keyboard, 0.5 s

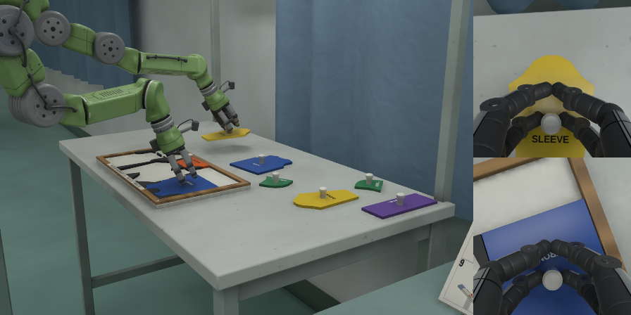R -144 447 1395, 36 93 8, 22 0 -98, 0, tips 18 -8 146, 18 6 146, -18 16 146, -18 -16 146. L -24 403 1839, 47 86 22, 42 0 -91, 0, tips 18 6 146, 18 -7 146, -18 -16 146, -18 14 147. Base. Camera 491, 0 27 96, 100 2 0

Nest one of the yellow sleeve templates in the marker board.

R> z6 thumb 0 -11 1 index 0 12 2 middle 0 7 1 ring 0 -7 2 L> a20 r9 s21 q1 j1
